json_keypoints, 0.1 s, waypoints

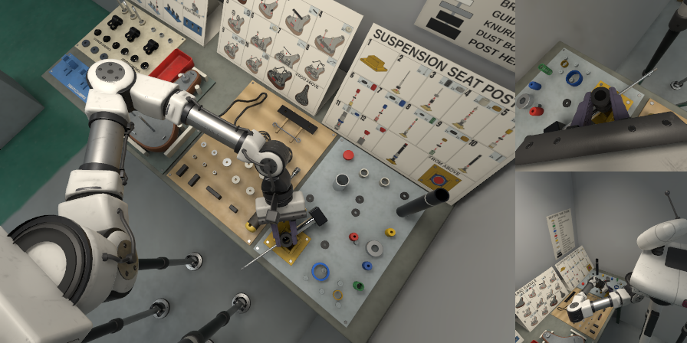R 467 -204 73, -50 -51 -70, -70 71 -2, 29. Base. Camera 423 -232 790, 19 26 -95, 60 -80 -9
{"arm": {"points": [526.3, -142.4, 157.4, 484.0, -221.1, 73.5, 449.2, -186.0, 72.7]}, "base": [0.0, 0.0, 0.000]}

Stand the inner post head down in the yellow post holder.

{"arm": {"points": [527.9, -142.0, 144.8, 475.5, -208.7, 59.3, 461.4, -194.5, 59.3]}, "base": [0.3, 0.0, 0.000]}
